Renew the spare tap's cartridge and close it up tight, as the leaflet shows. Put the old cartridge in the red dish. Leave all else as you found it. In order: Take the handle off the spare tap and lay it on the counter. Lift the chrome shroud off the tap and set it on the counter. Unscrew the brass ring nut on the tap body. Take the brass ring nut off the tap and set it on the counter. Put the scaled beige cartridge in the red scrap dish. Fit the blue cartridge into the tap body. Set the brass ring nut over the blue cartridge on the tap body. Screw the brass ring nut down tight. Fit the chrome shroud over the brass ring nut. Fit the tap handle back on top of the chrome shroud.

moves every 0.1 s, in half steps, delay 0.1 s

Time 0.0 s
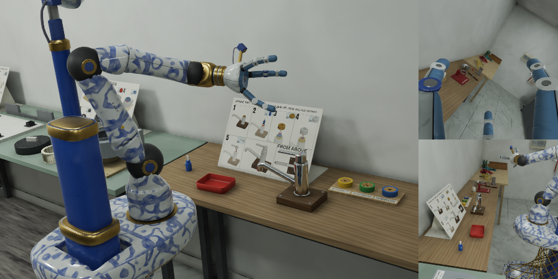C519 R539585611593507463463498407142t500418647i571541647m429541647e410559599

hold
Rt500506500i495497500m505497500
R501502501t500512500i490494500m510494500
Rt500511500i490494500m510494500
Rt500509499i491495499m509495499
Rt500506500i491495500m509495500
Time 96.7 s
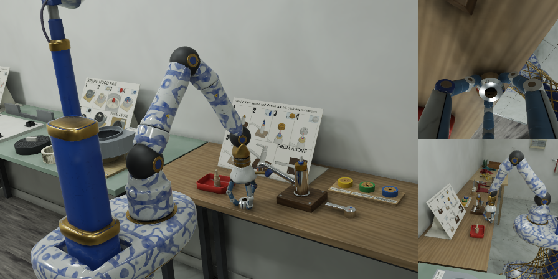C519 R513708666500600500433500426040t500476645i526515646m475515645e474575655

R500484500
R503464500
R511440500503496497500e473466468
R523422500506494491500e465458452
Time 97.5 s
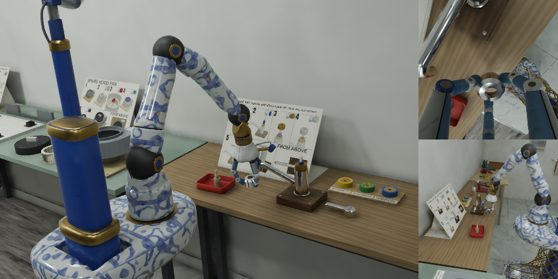C519 R521684666513599509439515422040t500476645i526515646m475516645e463563642

R557412502510488476500
R568420502504488482500
R581432503497488492500t500530483i459478471
R592444503490488502500
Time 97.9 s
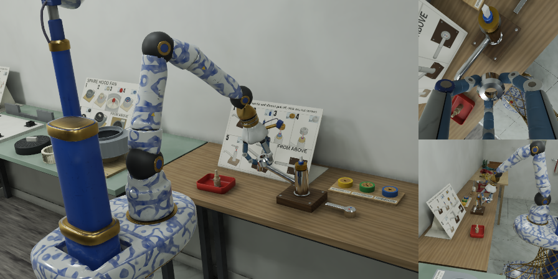C519 R534666667526595516449528418040t500476645i526515646m475516645e457558631

R601462506486488512500
R603476505482488519500
R596494504482488524500
R582510504485490527500
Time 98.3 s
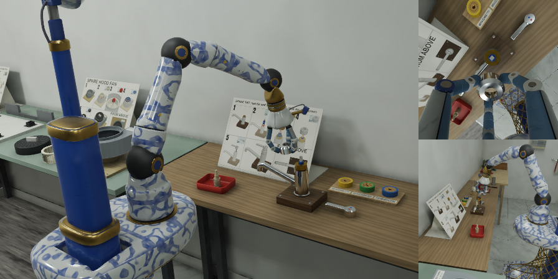C519 R554659668515599507455513412040t500476645i526516646m475515645e469565640

R555528503489494523500
R531540502493498516500
R510542501
R503538500
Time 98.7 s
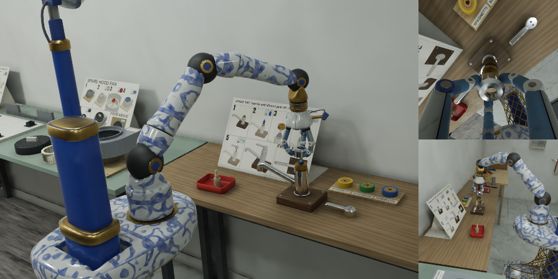C519 R564665668500600500457500410040t500476645i526516646m475515645e487579648

R500522500
R500508500m540478472
hold
hold
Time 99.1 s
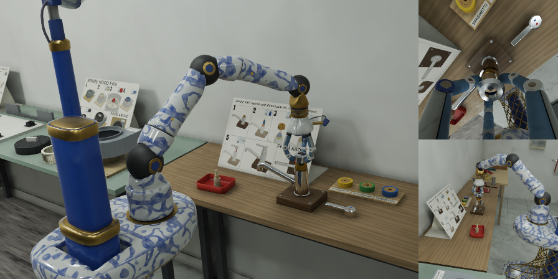C519 R564669668500600500457500410040t500476645i526516646m475516645e489581649

R500500500
R500502500
R500506500
R500508500
R500510500
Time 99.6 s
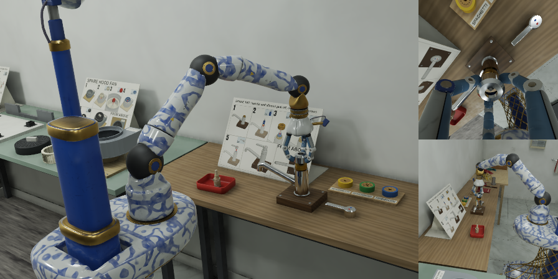C519 R564670668500600500457500410040t500476645i526516646m475516645e489581649

R500510500
R500510500
R500508500
R500508500
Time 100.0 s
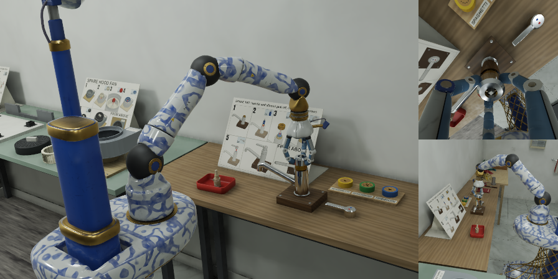C519 R564672668500600500457500410040t500476645i526516646m475516645e489582649

R500510500
R500510500
R500510500
R499510499
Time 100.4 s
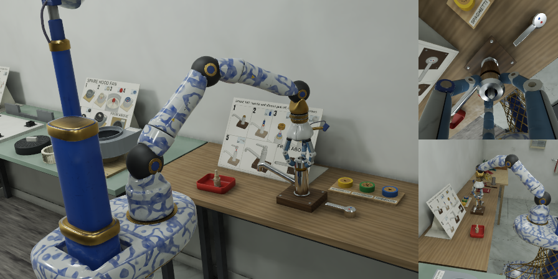C519 R564674668500600500457500410040t500476645i526516646m475516645e490583650

R499510499
R500510500t500529484i458478470m540479472
R500510500
R500510500
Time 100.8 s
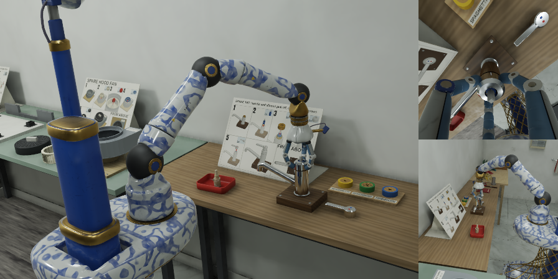C519 R564676668500600500457500410040t500476645i526516646m475516645e490583650

R500512500
R500516500
R500520500i459479471
R500524500499500501500
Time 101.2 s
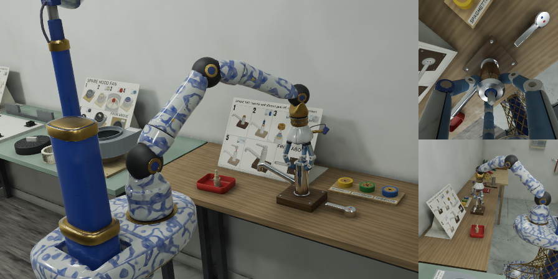C519 R564677668501600500457501410040t500476645i526516646m475516645e490584650

Rt500531482i461477473m538477474
hold
hold
R500514500
R500506500
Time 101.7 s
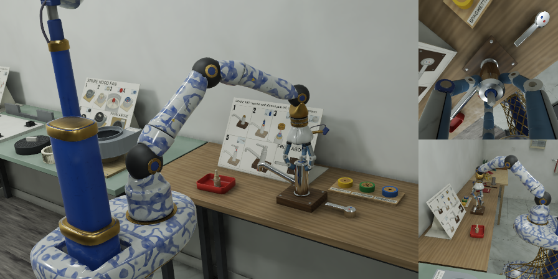C519 R564677668501600500457500410040t500477645i526516645m475516645e491584650

R500498500
R500494500
R500494500
hold
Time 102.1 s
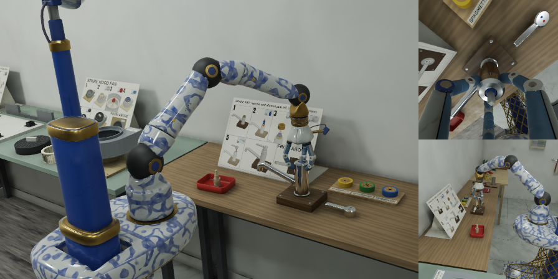C519 R564677668500600499457499410040t500476645i526515646m475516645e490584650

R500494500
hold
Rt500524488i468481482m531481482
Rt500509497i488493496m512493496
R500492500t500499500i500500501m500500501
Ri501500500m499500500
R500494500t500499499i501500499m499500499
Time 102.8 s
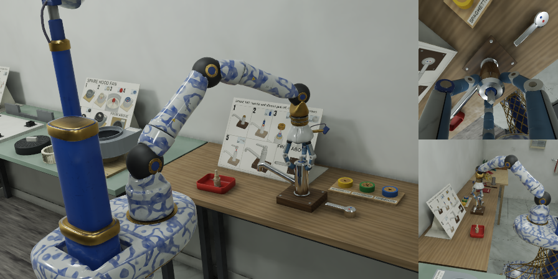C519 R564676668500600500457500410044t500474646i528517647m473517647e490584650

R499496499t500498500i501500499m499500499
R499492499t500493500i504502499m496502499
R499474501t500489501i507504500m493504500
R500454500501500499500t500490501i505503501
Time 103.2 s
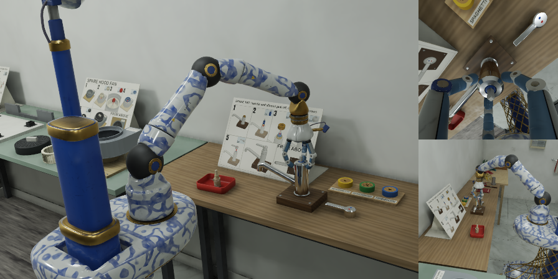C519 R564674668500600500457500410051t500469646i531518646m470518646e490583650

R507440493504500493500i502501501m498501501
R517438480505498486500i499500500
R536458460508494474500
R554484444509488464500
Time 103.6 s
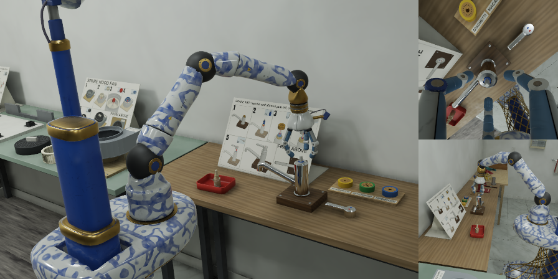C519 R567663666508600503458506409062t500462647i534520647m466520647e486578647

R567510431506486462500
R572528425502484463500
R572550428497484477500
R568566435493486490500
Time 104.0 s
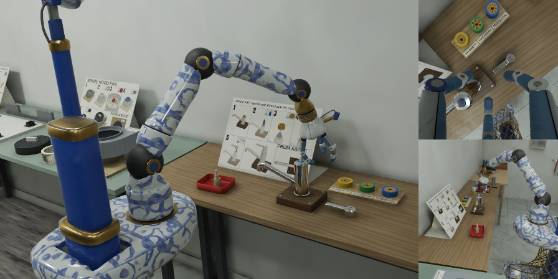C519 R581666652531595509471518406061t500462647i534520646m467520647e486574639

R561582445489486509500
R553592454486486523500m499500500
R547598460488486533500
R541596467489488537500
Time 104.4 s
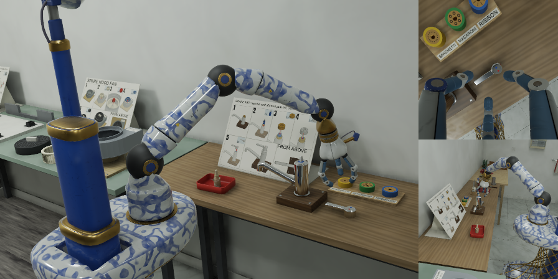C519 R593683641521598504480508402061t500462647i534520646m467520647e502588636

R529580476492490531500
R518560484496494521500
R507532493499496510500
hold
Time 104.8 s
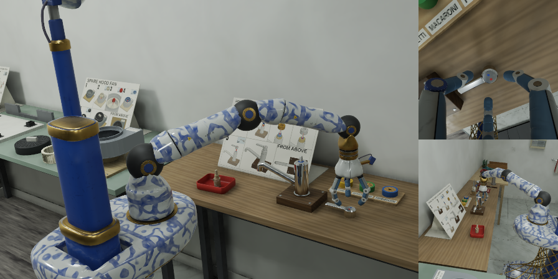C519 R598698636500600499485499401062t500462647i534520646m466520647e518615631

R500500500501500499500
hold
hold
R501498501
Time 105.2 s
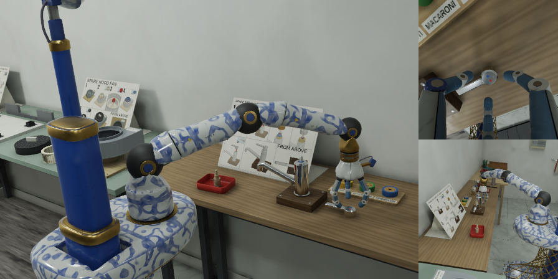C519 R598698636500600500485500401062t500462647i534520646m466520647e519617631

hold
R501508499500502500500t500505500i496497500m505497500
R501526496500504500500
R501538496500504500500t500505500i496497500
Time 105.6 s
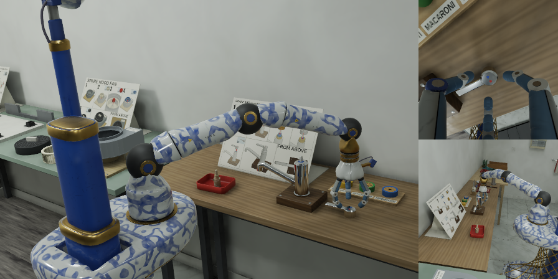C519 R598699636500600500484500401057t500464647i532519646m468518647e519618631

R500542497t500505500i496498500m505497500
R500532500t500505500i496498500
R500516500t500505500i496498500m505497500
Rt500505500i496498500m505497500
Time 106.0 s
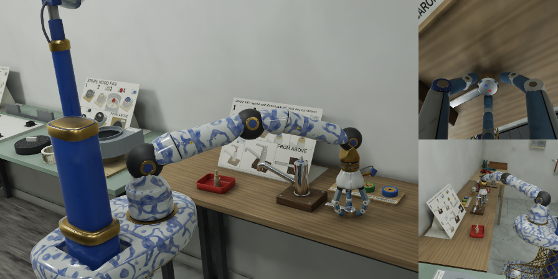C519 R598707636500600500483500401045t500471647i527516646m474515647e520622630

Rt500505500i496498500m505497500
Rt500505500i496498500m505497500
Rt500501500i496498500m505497500
Ri496497500m500500499
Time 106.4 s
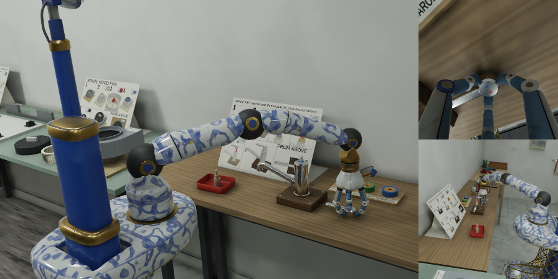C519 R598707636500600500483500401035t500475647i523513647m478513647e520622630

Rt500509497i492495497m510494496
Rt500522490i477486487m526485485
Rt500527486i471483481m532482479
Rm530482480
Rt500524487
hold
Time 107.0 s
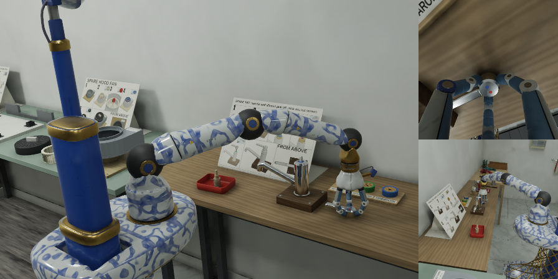C519 R598707635500600500483500401031t500478646i521512646m480512646e520622630

Rt500524488
hold
R500490500
R499476501
R497454503500500497500
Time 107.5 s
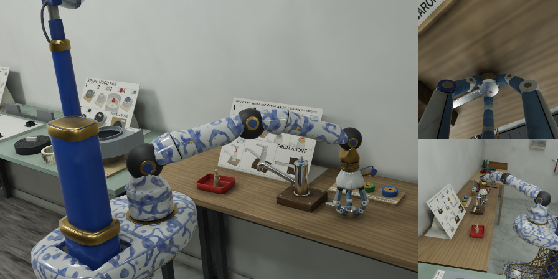C519 R598706636500600500483500401031t500478646i521512646m480512646e520622630

R492430506501500490500
R486412509504500482500t500527485i467482477m533480476
R482400513505500472500t500530483i464480473m536478472
R476398516507500465500t500532480i462479469m539476467
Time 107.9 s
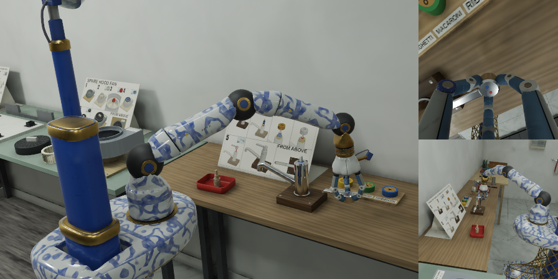C519 R597691637510599502483504401031t500478646i521512646m480512646e514607633

R471398519506498462500
R465402525507498467500i462479470
R458410535507498479500t500532481i463478471
R450424546
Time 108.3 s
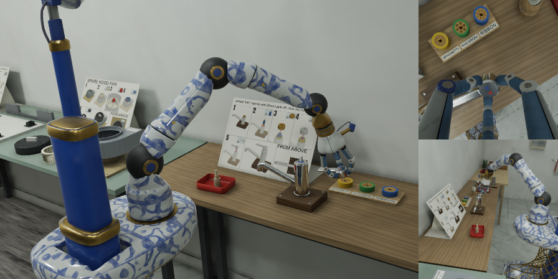C519 R591670642535593507486513402030t500478646i520513645m479511646e497581634

R440438556502498507500
R433456563499498521500e468480513
R429472568496498533500
R430486569492500540500
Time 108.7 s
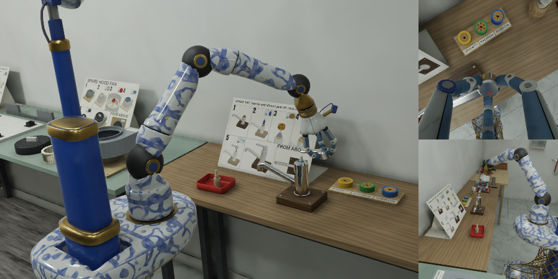C519 R578659654529595509487513402030t500478646i520513645m479511646e485572636

R432498568489500540500
R446510556489500534500
R465522536492500526500
R482524519493500516500
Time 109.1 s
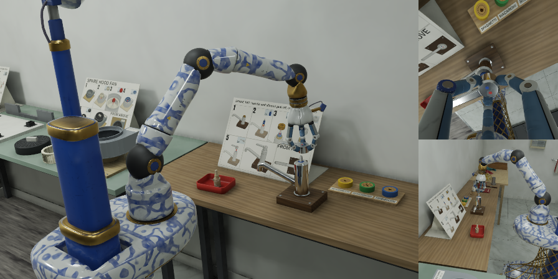C519 R565659666505600502485503401030t500478646i520513645m479511646e485575643

hold
R497502500500500503500
hold
hold
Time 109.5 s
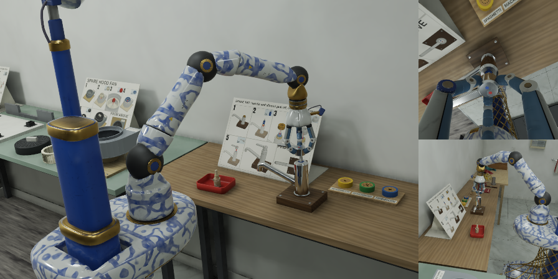C519 R563661667500600500485500401030t500478646i520513645m479511646e487578645

R500500500499498501500m540478467
R501502501499494504500
R504506501499494504500
R503508500
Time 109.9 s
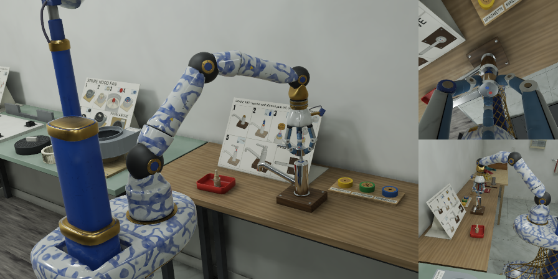C519 R563662667498600499488499401030t500478646i520513645m479512646e489579645

R500508500
R497510500
R500510500
R500510500
